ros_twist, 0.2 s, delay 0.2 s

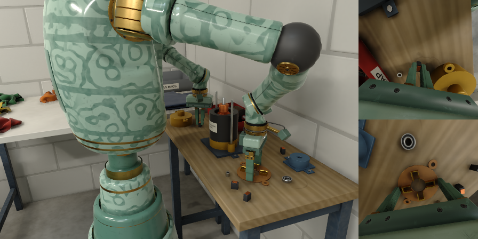R 370 -215 798, -1 -1 -100, -72 -69 1, 97. L 375 219 805, -1 0 -100, -81 59 1, 11. Base. Camera -77 -857 1243, 29 89 -34, 94 -33 -4

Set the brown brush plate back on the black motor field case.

right_twist: {linear: {x: -0.001, y: 0.002, z: -0.003}, angular: {x: 0.00, y: 0.00, z: 0.00}}
right_gripper: {position: 0.043}
left_twist: {linear: {x: 0.000, y: 0.000, z: 0.000}, angular: {x: 0.00, y: 0.00, z: 0.00}}
left_gripper: {position: 0.000}
cmd_vel: {linear: {x: 0.000, y: 0.000}, angular: {z: 0.00}}
